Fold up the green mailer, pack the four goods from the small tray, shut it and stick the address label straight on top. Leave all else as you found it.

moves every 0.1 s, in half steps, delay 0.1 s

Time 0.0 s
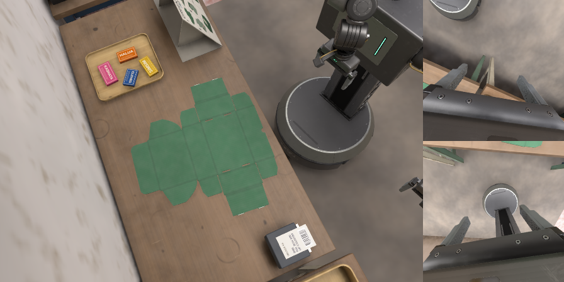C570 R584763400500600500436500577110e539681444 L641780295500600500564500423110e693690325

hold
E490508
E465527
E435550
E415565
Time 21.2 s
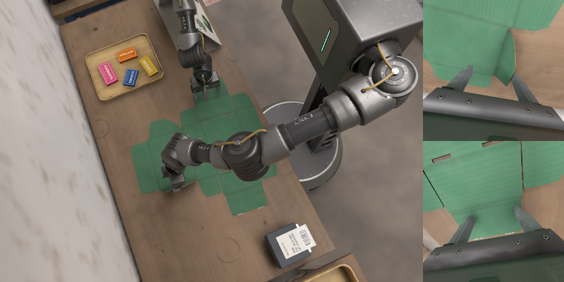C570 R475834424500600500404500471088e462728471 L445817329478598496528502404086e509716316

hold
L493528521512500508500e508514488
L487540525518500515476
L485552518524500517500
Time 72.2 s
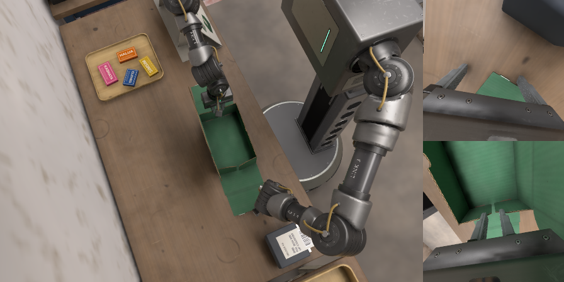C570 R487817398498600499405498470026e464720446 L533834307502600503420504440110e562725268

hold
hold
hold
hold
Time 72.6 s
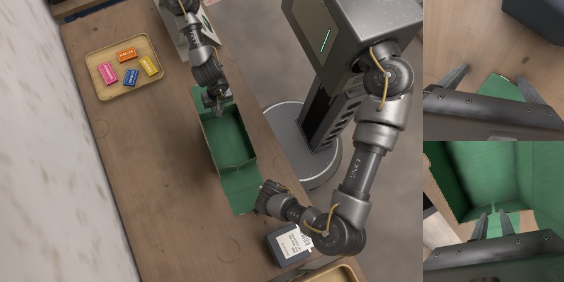C570 R487817398498600499405498470026e464720446 L533834307502600503420503440110e562725268

hold
L495502507501500498500
L493502513
L493502514
L493502513
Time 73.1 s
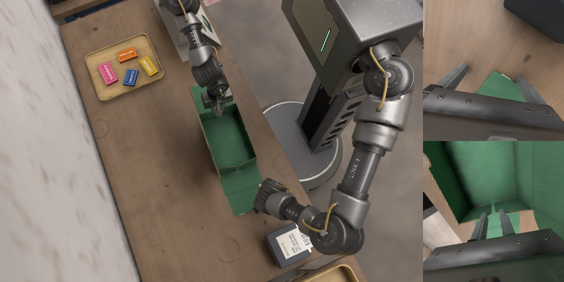C570 R487817397498600499405498470026e464720446 L533834308503600503420504440110e561726269

hold
L494502511
hold
hold
L494496511
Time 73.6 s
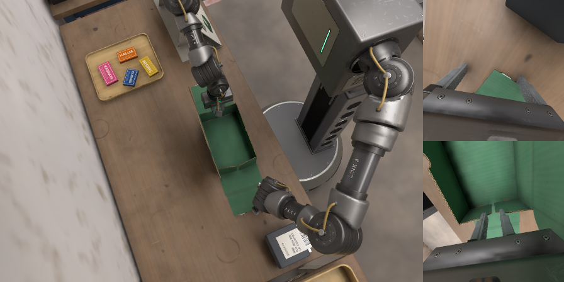C570 R487817397498600499405498470026e464720446 L533834309503600502421503438110e560726269

L496490511
L494484511
L493480513
L493476514
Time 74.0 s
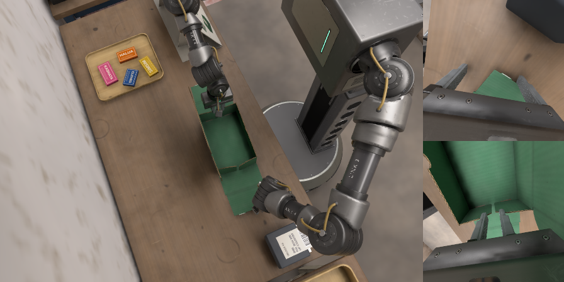C570 R488817397498600499405498470026e464720446 L533833309503600502421503438110e560725269

L490474516
L490474518
L489474519
L488474521
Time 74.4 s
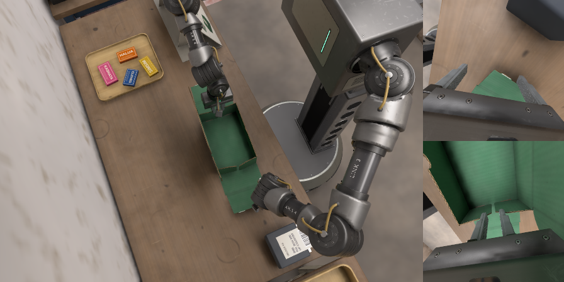C570 R488817397498600499405498470026e464720446 L532827310503600502422503438110e560723268

L487476525
L488476528
L487478531
L485480535
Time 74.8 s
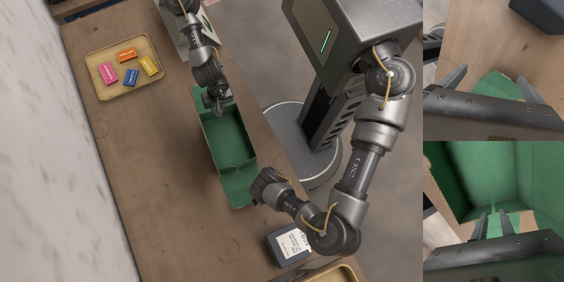C570 R488817397498600499405498470026e464720446 L531821313503600501422503438110e558721268

L485482535
L486482533
L487486530
L489492519
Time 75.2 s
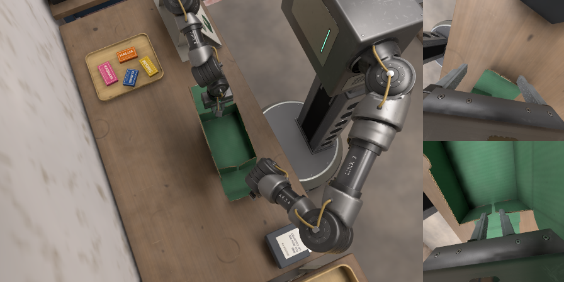C570 R488817397498600499405498470026e464720446 L529817319503600502421504439110e554720270

L492498510
hold
hold
hold
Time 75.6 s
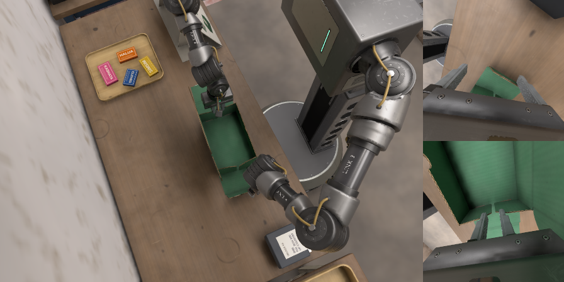C570 R488817397498600499405498470026e464720446 L529817321503600503421504439110e552720271

L502508501518518509500e548494477
L504516499536534517500
L506530496546542525500
L501540496545540529500
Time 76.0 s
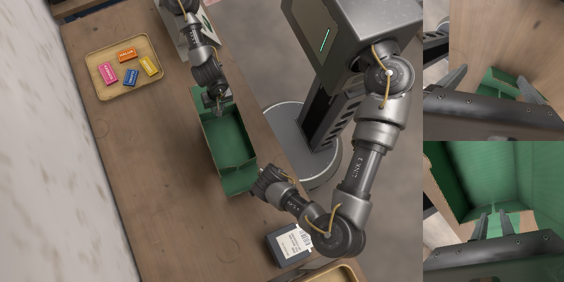C570 R487817397498600499405498470026e464720446 L530819321497598518412506452110e561719267

L496552499535532527500
L490554505524526523470
L480534508495526521500
L469506508470528524460
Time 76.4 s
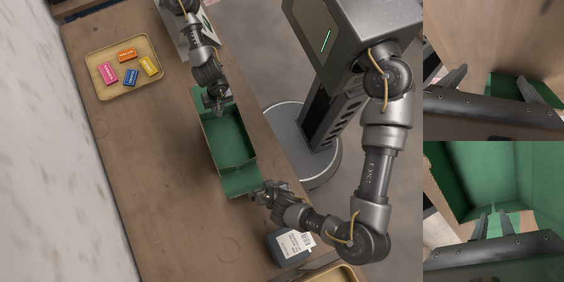C570 R488817397498600499405498470026e464720446 L530828321487591539404498473110e575724264

L466484507457534527500
L468478508457538527500
R496524505503502499500 L469476508459544526500e468498508
L467476510462546525500
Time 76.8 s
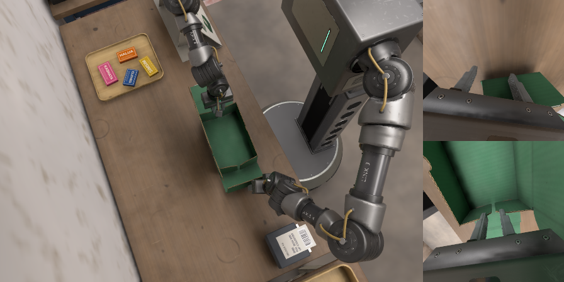C570 R488817397499600499405498470027e464720446 L524825321476596516403476499070e572725265

L464474511465550521500
R494526504 L466474513467552516500
L463472515467554514500
L462472516468554512500
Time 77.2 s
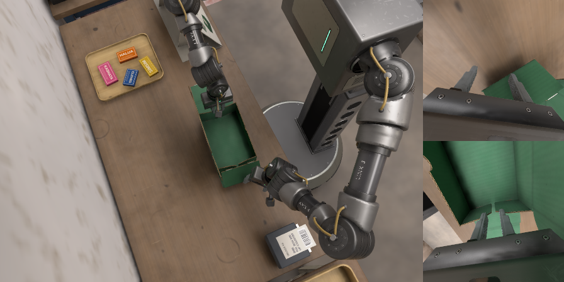C570 R488817397499600499404499470026e464720446 L519820322466594502413467538070e566724267

L461476520470556506500e445490517
L460478522470556502500e428484523
L457480525468556499500
L456480529467554497500
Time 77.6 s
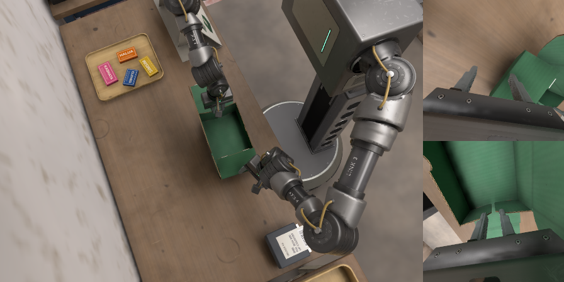C570 R488817397498600499404498470026e464720446 L513814326461592497437475574070e557722269

L456482535468550495500
R497526508 L456484540470544494500
L461488545477530494500
L465492551482518496500
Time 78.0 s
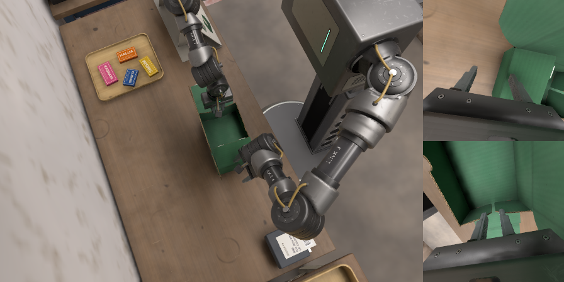C570 R488817397498600499404498470026e464720446 L506810334462592492465494594070e538719279

L469496559490508499500
L473500558
L482500540498500499500
hold
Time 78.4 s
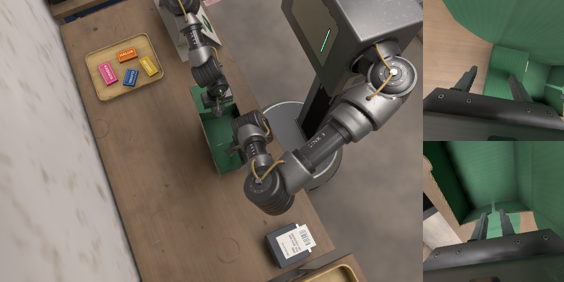C570 R488817397499600499404498470026e464720446 L501809345462592489471499596070e522719295

hold
hold
L494522500e502510501
L491542501
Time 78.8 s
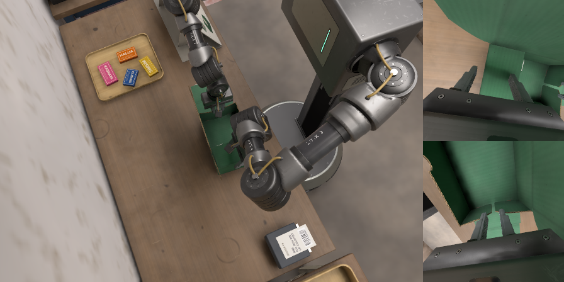C570 R488817397498600499404498470026e464720446 L501809346462592489471499596070e520719298

L489554507
L490552511
L494550506
L499544496500500500486
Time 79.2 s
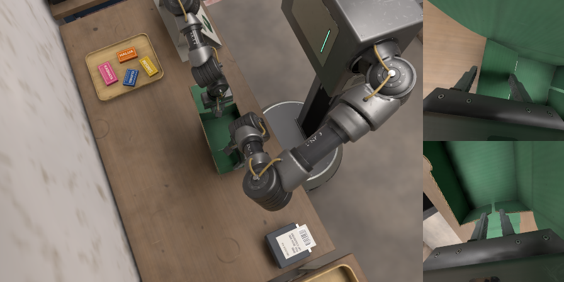C570 R488817397499600499404498470026e464720446 L500819347463592489470500596070e522725299

L503540484
L504534478500502500468
L504528478
L504520478498500499465
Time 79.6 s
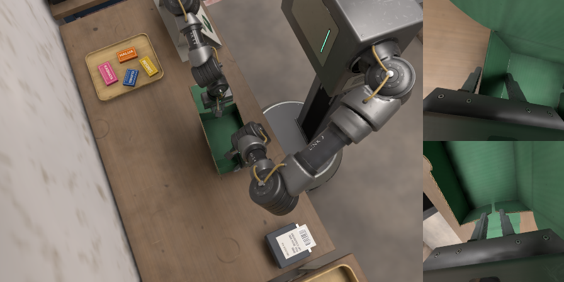C570 R488817397499600499404498470026e464720446 L501826345462592489471500596046e526730296

L502510484496498499500
L501504485495496496490
L501502492495498496490
L500500494
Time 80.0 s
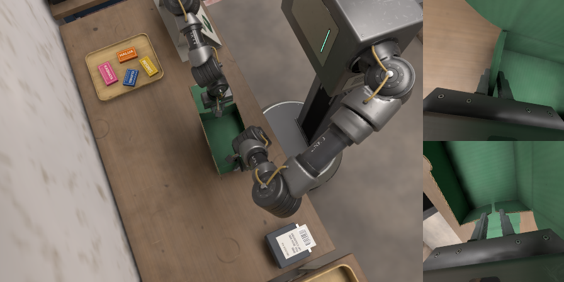C570 R487817397499600499404498470026e464720446 L501828342463592487470502595014e528731295

L497500497
L497500497
L497500497496498499497
hold
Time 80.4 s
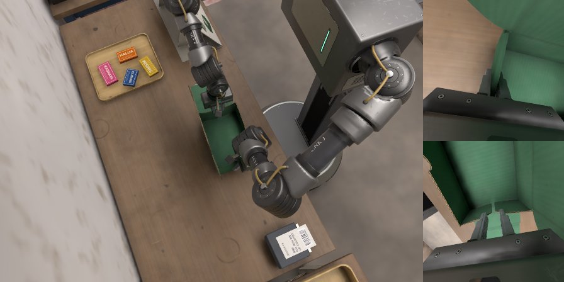C570 R487817398498600499405498470026e464720446 L502827342464592487470502595011e528730294

hold
L496502499498500499496
L496502499498500499508
hold
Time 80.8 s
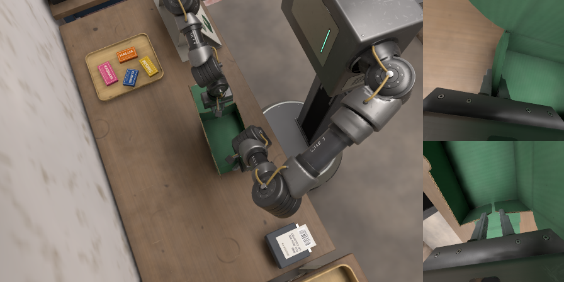C570 R487817398498600499405498470026e464720446 L502827342464592487470502595009e528730294

hold
hold
L496502499500500500500
L496506499
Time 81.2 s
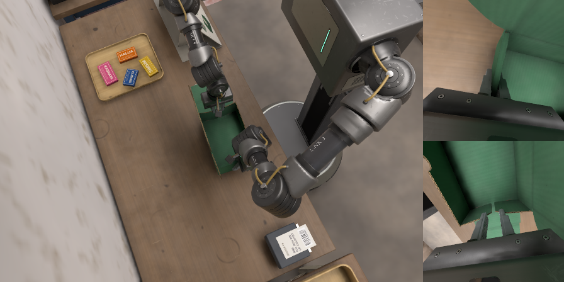C570 R487817397498600499405498470026e464720446 L502827342464592487470502595010e528730295

L496512499
L496516499
L497518501
L497522501
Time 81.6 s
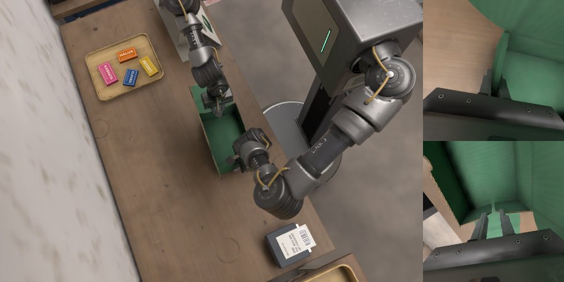C570 R488817397498600499405498470026e464720446 L502828341463592488470501595010e529731294

L497524501
L497524501
L496522501
hold
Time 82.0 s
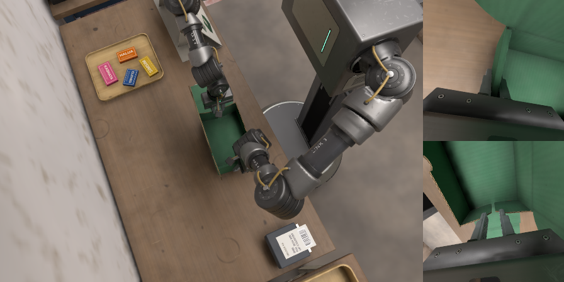C570 R488817397498600499405498470026e464720446 L502830342465593488470501595010e529731294

L494518500
hold
hold
L494520500
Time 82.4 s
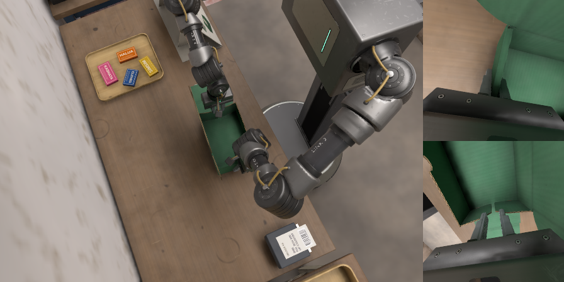C570 R488817397498600499405498470026e464721446 L502830342465593488470501595010e529732294

L494522500
L494524500
L494524500
L494524500
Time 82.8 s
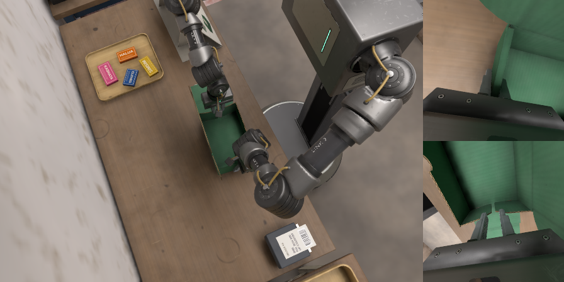C570 R488817397498600499405498470026e464721446 L502831342466593488469501595010e529732294

L492526499
L492526499
L492526499
hold
hold
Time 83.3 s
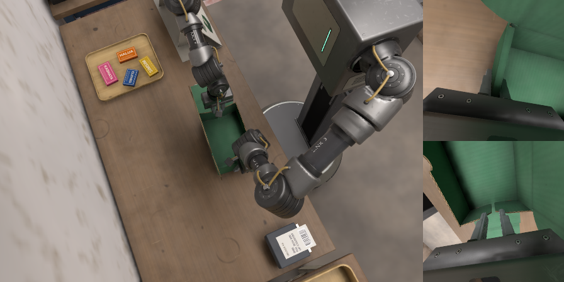C570 R488817397498600499404498470026e464721446 L502831342467594488470501595010e529732294

R495504532504502495540 L492526499
R495484562504506495540
R497482588504510495540 L490526499
R498490595501514498540
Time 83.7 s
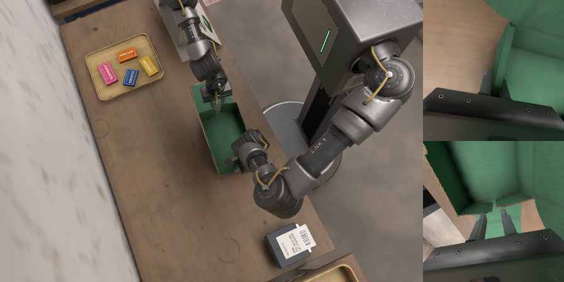C570 R487815405500600500404500473038e462720451 L502831342468594489470501595010e529732294

R499510599501518498540
R502528596501520496540e495514592
R504544591501522496536 L490526499
R508556586501524496500
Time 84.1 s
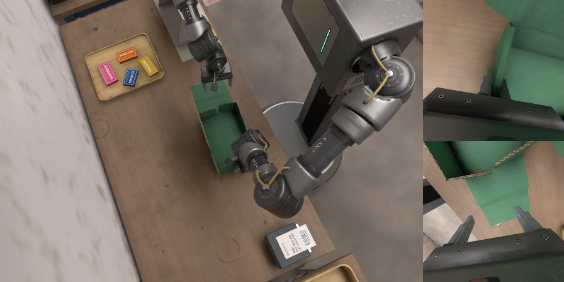C570 R488817425501600500401501485096e460720470 L502831342468594489470501595010e529732294

R509564582501524496500
R509566577499524496500
R505564557499516496500
R501556534501510498500
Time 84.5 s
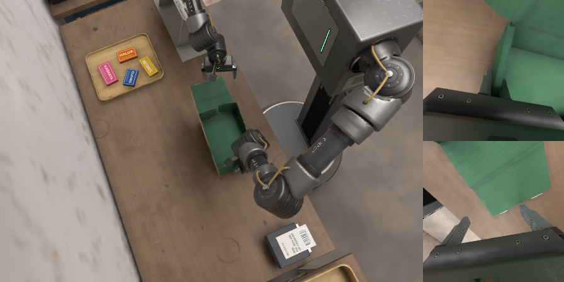C570 R491829442504600500400504502110e463728487 L502831342468594489470501595010e529732294

R498536512
R497514501500502500500
R496506499501500498500 L497502497500500500500
hold
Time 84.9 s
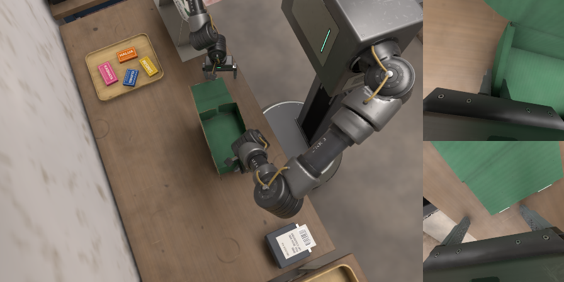C570 R491834444504600500400504504110e466732492 L502831342468594489470501595010e529732294

hold
R498502499
hold
L501506498499500502490
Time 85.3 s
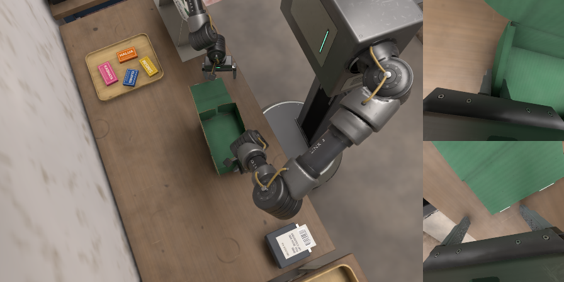C570 R490834444504600500400504504110e466732492 L502831342468594489470501595010e529732294

L500512500
L500518500
L500520500
L501522498
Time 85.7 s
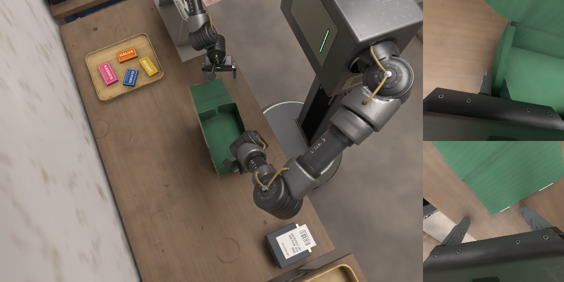C570 R490834444504600500400504504110e466732492 L502831342469595490470501595009e529731294

hold
L498502499500500500500
hold
hold
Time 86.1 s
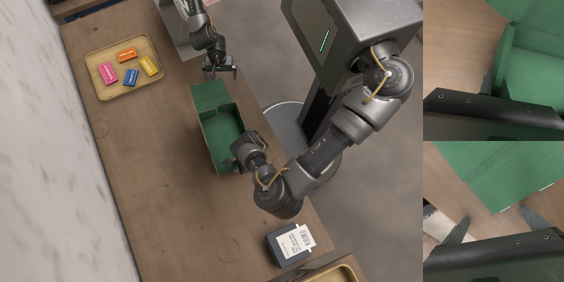C570 R491834444504600500400504504110e466732492 L502831342469595490470500596009e529732293

L501502498
hold
hold
L498504499
L498508499
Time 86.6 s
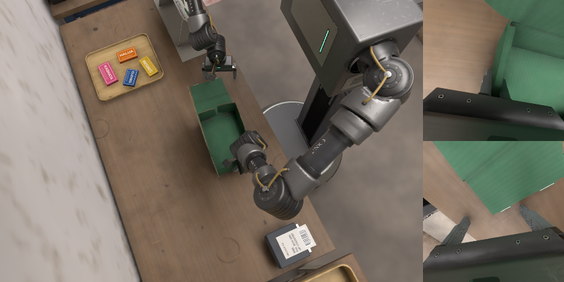C570 R490834444504600500400504504110e466732492 L502831342469595490470500596009e529732293

L500514500
L501520498
L501522498
hold
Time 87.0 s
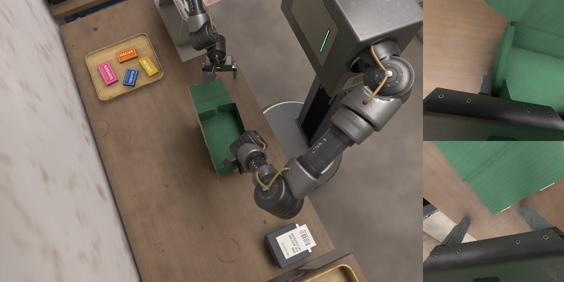C570 R491834444504600500400504504110e466732492 L502831342469595490470500596009e529732293

hold
R499500491500502500500 L501524498
R500500483498502499500 L501526498
R500500481
R499502485
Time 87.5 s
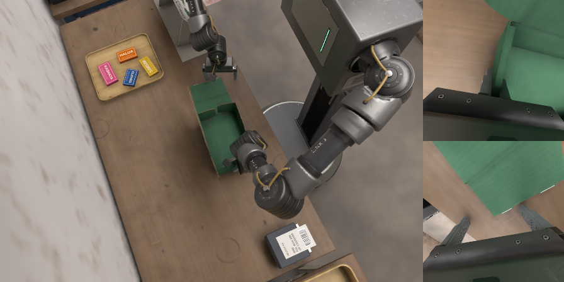C570 R491834442504600499400504505110e466732491 L502831342469595490470501596009e529732293

R500502489
hold
hold
R500500489
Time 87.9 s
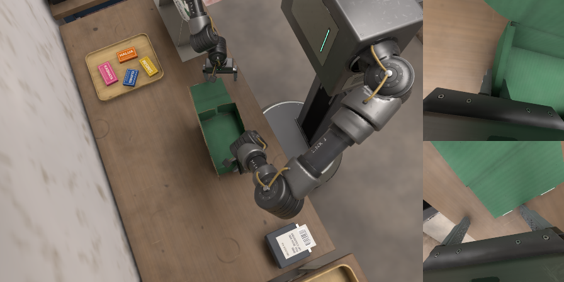C570 R491834442504600500400504506110e466733489 L502831342469595490470501596009e530732293

R500500487
R500496487
R500490487
R501482485
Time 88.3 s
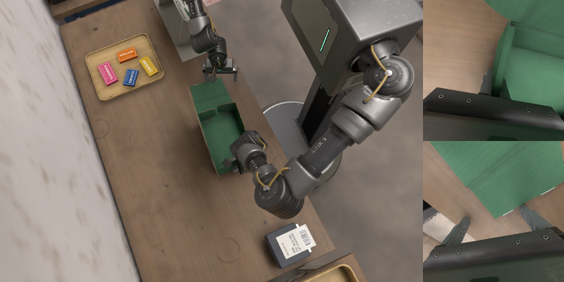C570 R491834441504600500400504507110e465733489 L502831342469595490471501596009e530732293

R501476485
R502474484
R502474482
R503476480
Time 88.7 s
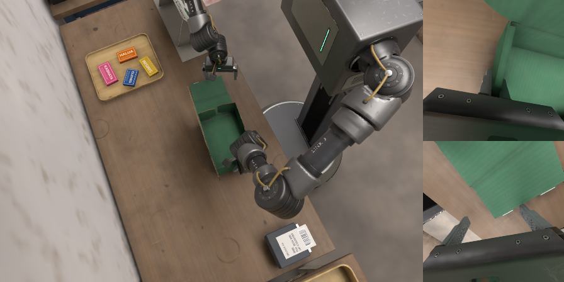C570 R491829441503600500400503507110e464731488 L502831342469595490471501596009e530732293

R504476478
R505476474
R506476472
R507476468
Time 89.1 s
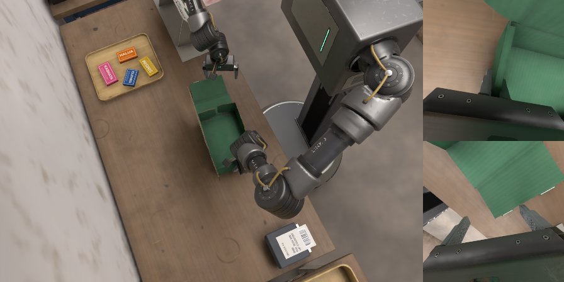C570 R492824439503600501400503507110e463728486 L502831342469595490471501596009e530732293

R508476467
R509478463
R505480468
R504482470e492484468
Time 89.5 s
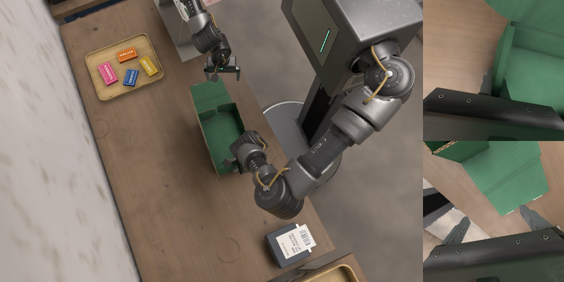C570 R494819433504600500400504506110e461726481 L502831342469595490471500596009e529732293

R504486472
R503492480
hold
hold
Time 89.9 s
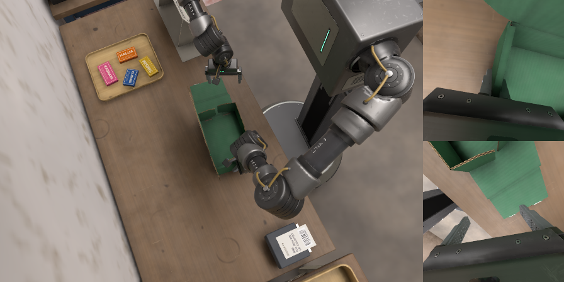C570 R495816429504600499400504505110e460724475 L502831342469595490471500596009e530732293

hold
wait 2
R496500499
R496498499
hold
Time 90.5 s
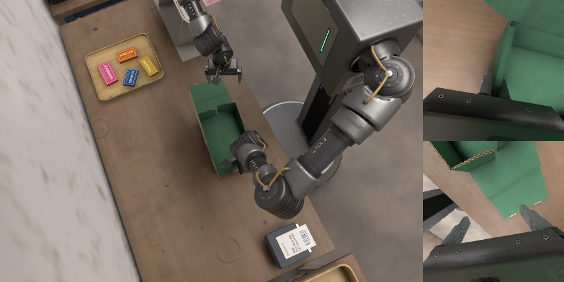C570 R495816429504600499400504505110e460724475 L502831342469595490471500596009e529732293

hold
hold
R488524528
R477546558
R474560574
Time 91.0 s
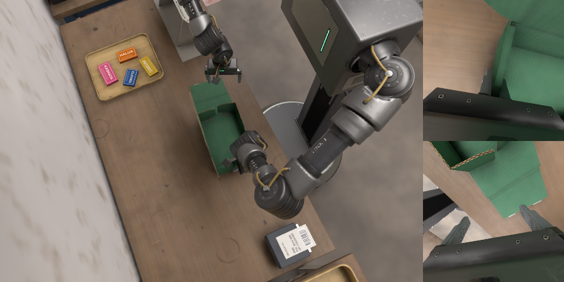C570 R494817430504600499400504505110e461724478 L502831342469595490471500596009e529732293

R475560565
R484556539
R493548514
R497530501
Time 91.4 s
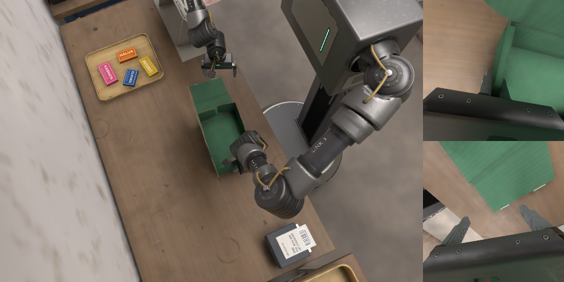C570 R490829443504600499400504505110e465730492 L502831342469595490471501596009e530732293

hold
hold
hold
hold
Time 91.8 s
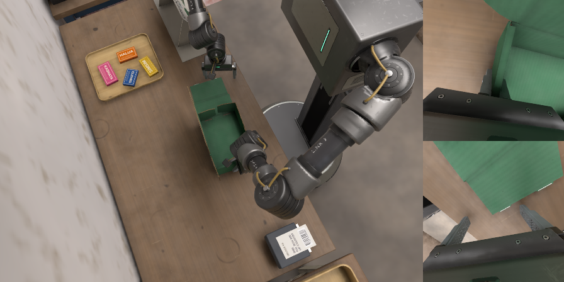C570 R490833444504600499400504505110e466732493 L502831342469595490471501596009e530732293

R495502496
R495506496
R496508494
R497508497
R499508497
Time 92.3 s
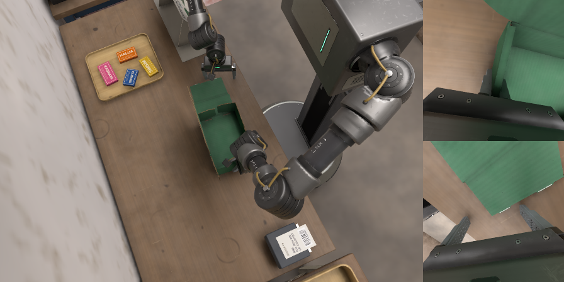C570 R490834443504600499400504505110e466732493 L502831342469595490471501596009e529732293

R499508497
R499508497
R497500497
hold
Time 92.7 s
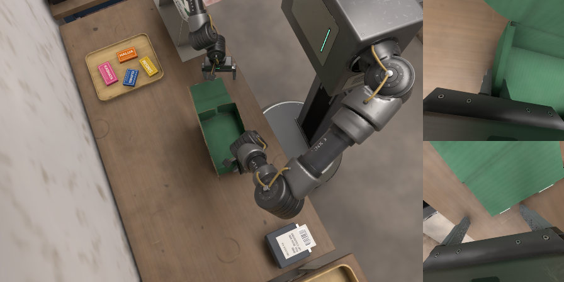C570 R490834443503600499400503505110e466733492 L502831342469595490471500596009e529732293

hold
R498502499
hold
hold
